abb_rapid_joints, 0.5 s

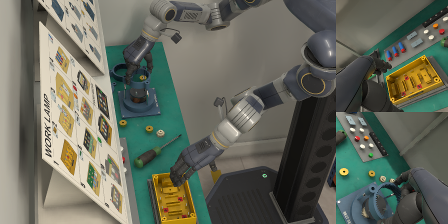R joints 67 42 -73 110 45 -79 0, 474 -215 910, 0 0 -100, 91 41 0, 50, tips 15 2 125, 15 91 126, 7 43 65, -10 41 57, -21 40 52. L joints -49 39 76 125 -18 -100 -44, 426 247 939, 0 0 -100, -100 0 0, 96, tips 15 12 123, 21 -106 124, 4 -106 125, -13 -107 122, -28 -104 102. Torso joints 580. Base. Camera 794 1168 2146, -21 -68 -70, -96 27 3
T_ROB_R: MoveAbsJ [66.5,41.9,-72.5,109.8,45.1,-79.1,0.1], vmax, fine, tool0;
T_ROB_R: g_MoveTo 50.4;
T_ROB_R: Set_thumb [15.3,1.9,124.9];
T_ROB_R: Set_index [14.9,91.2,125.8];
T_ROB_R: Set_middle [6.7,43.5,64.7];
T_ROB_R: Set_ring [-9.5,40.8,57.0];
T_ROB_R: Set_little [-21.3,40.3,51.9];
T_ROB_L: MoveAbsJ [-49.0,39.4,76.3,124.9,-17.9,-100.0,-43.8], vmax, fine, tool0;
T_ROB_L: g_MoveTo 96.0;
T_ROB_L: Set_thumb [15.1,12.0,123.1];
T_ROB_L: Set_index [21.1,-105.7,124.2];
T_ROB_L: Set_middle [4.0,-106.2,125.3];
T_ROB_L: Set_ring [-12.5,-106.9,121.6];
T_ROB_L: Set_little [-28.1,-104.4,102.2];
Set_torso [580.5];
Set_base [0.0,0.0,0.0];

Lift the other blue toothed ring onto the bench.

T_ROB_R: MoveAbsJ [68.9,44.8,-69.9,107.8,50.5,-79.7,-4.0], vmax, fine, tool0;
T_ROB_R: g_MoveTo 35.9;
T_ROB_R: Set_thumb [16.1,19.4,124.9];
T_ROB_R: Set_index [16.2,73.2,125.8];
T_ROB_R: Set_middle [6.7,44.9,62.9];
T_ROB_R: Set_ring [-10.3,42.5,55.9];
T_ROB_R: Set_little [-21.4,41.6,50.7];
T_ROB_L: MoveAbsJ [-49.2,39.3,76.4,124.9,-17.7,-99.9,-43.8], vmax, fine, tool0;
Set_base [0.1,0.0,0.0];
